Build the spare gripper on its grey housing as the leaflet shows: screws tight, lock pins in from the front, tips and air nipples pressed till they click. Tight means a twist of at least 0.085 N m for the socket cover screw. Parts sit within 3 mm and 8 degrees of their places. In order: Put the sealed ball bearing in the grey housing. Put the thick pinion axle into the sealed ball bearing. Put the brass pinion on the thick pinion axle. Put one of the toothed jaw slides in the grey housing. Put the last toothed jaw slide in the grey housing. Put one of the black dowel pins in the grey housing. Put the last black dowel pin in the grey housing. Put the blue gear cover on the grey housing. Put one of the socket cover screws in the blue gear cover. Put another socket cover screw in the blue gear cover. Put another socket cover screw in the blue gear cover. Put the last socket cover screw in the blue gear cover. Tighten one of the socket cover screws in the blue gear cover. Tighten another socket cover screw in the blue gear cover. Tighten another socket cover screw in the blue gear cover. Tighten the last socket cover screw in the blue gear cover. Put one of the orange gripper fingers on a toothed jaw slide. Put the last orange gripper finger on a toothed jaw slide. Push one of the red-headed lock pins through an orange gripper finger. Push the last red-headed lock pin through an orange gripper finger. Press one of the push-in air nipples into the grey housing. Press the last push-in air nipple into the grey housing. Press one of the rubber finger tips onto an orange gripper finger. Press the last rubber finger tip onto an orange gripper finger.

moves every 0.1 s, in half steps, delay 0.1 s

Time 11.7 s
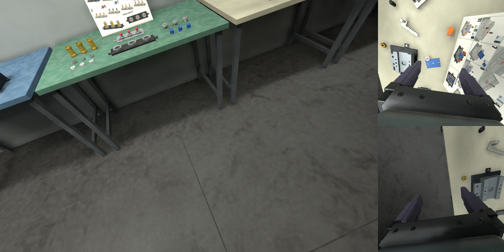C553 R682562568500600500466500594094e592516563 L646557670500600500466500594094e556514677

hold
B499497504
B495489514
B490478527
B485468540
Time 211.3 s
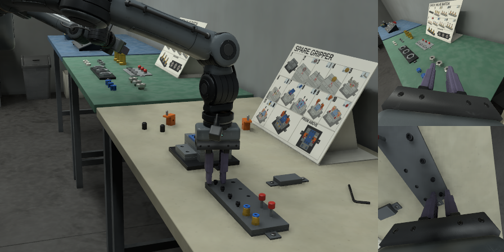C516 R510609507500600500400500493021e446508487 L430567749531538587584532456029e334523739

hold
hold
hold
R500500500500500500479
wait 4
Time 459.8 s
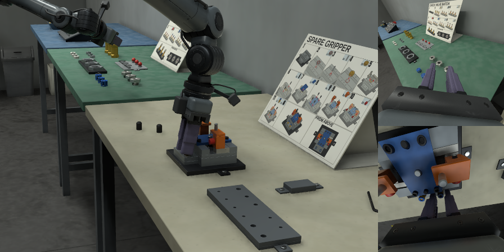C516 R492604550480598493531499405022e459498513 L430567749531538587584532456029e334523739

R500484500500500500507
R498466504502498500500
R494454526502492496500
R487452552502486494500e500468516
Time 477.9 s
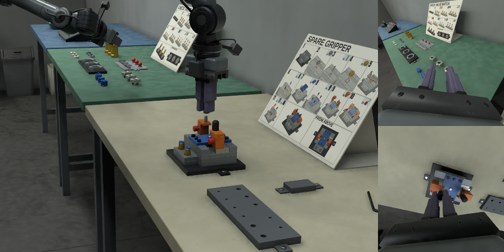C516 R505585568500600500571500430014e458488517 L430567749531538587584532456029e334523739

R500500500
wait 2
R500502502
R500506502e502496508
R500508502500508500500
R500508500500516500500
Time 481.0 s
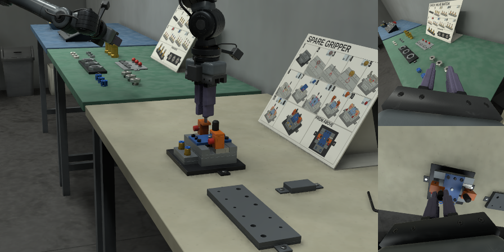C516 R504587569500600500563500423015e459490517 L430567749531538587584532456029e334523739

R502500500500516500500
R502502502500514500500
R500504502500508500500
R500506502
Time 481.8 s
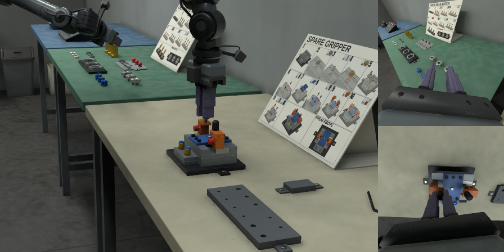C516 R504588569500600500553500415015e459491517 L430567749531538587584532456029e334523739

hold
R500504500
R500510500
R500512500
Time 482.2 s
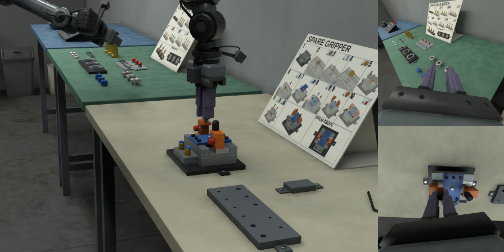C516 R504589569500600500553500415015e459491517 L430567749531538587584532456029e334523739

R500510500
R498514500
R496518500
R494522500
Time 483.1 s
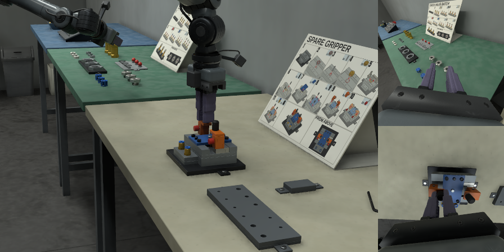C516 R505591569501600501553500415015e459493517 L430567749531538587584531456029e334523739

R494500498
R494494498
R496492498
R500490500
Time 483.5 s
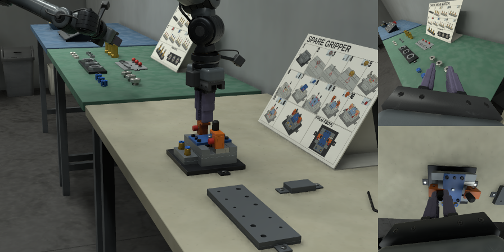C516 R504590569500600500553500415015e459493517 L430567749531538587584532456029e334523739

hold
hold
R502492500500502500500
hold
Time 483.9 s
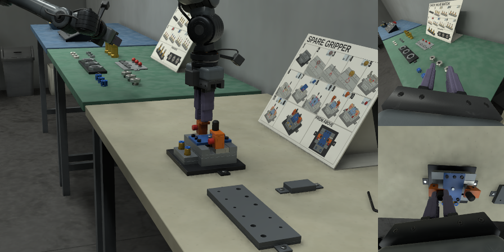C516 R504590569500600500553500415015e459492517 L429567749531538587584532456029e334523739

hold
R502496498500500500510
R502500498500500500509
Re500494504
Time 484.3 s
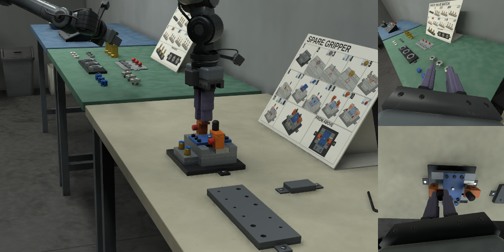C516 R504590569500600500553499415015e459492517 L429567749531538587584532456029e334523739

hold
hold
hold
hold
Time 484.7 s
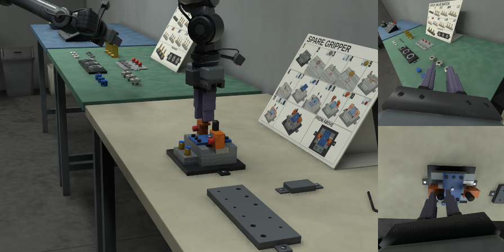C516 R504590568500600500552499415024e459491517 L430567749531538587584532456029e334523739

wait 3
R500486500500500500510
R498468500
R492448502
R480434506
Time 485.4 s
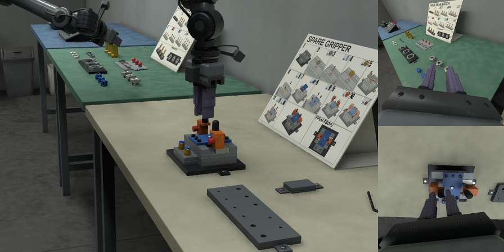C516 R504587568500600500552499415024e459490517 L430567749531538587584532456029e334523739

R460426512
R442428517e480456478
R432442519e478450484
R430454521500500502500e480456488
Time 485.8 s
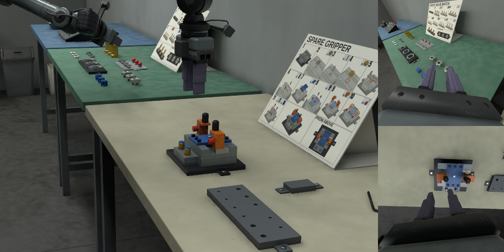C516 R496572571501600500552499415034e455482512 L430567749531538587584532456029e334523739

R438470519e486472490
R448480515e490480494
R462492510e492482498
R476500506e494484502
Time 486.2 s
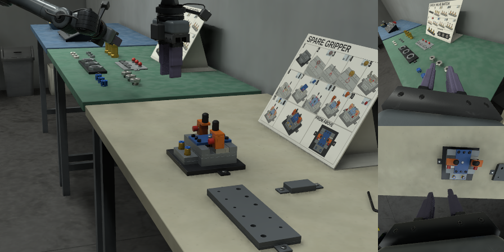C516 R482564575501600500552500415034e452475510 L430567749531538587584532456029e334523739

R488502504e496490502
hold
hold
hold
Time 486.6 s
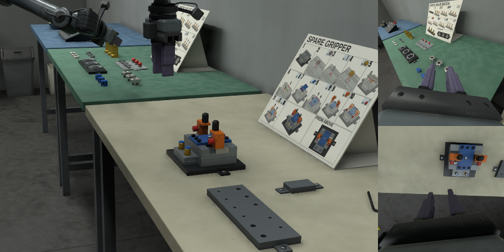C516 R479564576500600500552500415034e451472511 L430567749531538587584532456029e334523739

hold
hold
hold
hold
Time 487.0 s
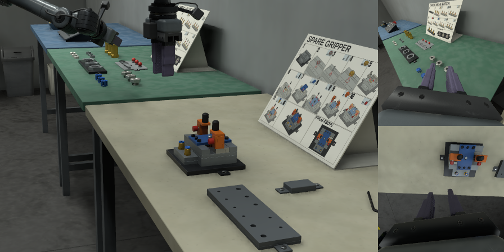C516 R479564576500600500552500415034e451472511 L430567749531538587584532456029e334523739

hold
hold
hold
hold
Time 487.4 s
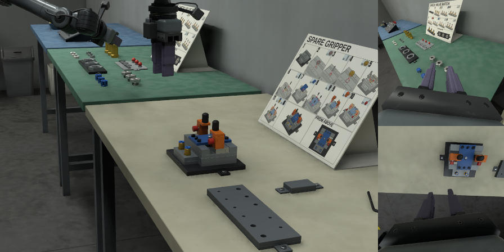C516 R479564576500600500552500415034e451472511 L430567749531538587584532456029e334523739

done
